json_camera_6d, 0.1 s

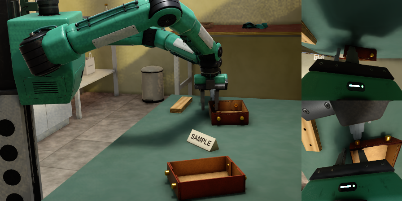R 220 24 1713, 3 97 25, 100 -1 -7, 37. L 245 9 1760, -1 85 -53, 100 -3 -7, 0. Base. Camera 503, -4 -96 -26
{"right": {"position": [0.220, 0.024, 1.713], "rotation": [0.061, -0.255, 0.965, 0.998, -0.014, -0.067], "gripper": 0.037}, "left": {"position": [0.245, 0.009, 1.760], "rotation": [0.071, 0.532, 0.844, 0.997, -0.028, -0.067], "gripper": 0.000}, "base": [0.000, 0.000, 0.000]}

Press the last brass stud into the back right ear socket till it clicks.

{"right": {"position": [0.220, 0.023, 1.714], "rotation": [0.063, -0.255, 0.965, 0.998, -0.014, -0.069], "gripper": 0.037}, "left": {"position": [0.244, 0.010, 1.757], "rotation": [0.073, 0.532, 0.844, 0.997, -0.028, -0.068], "gripper": 0.000}, "base": [0.000, 0.000, 0.000]}
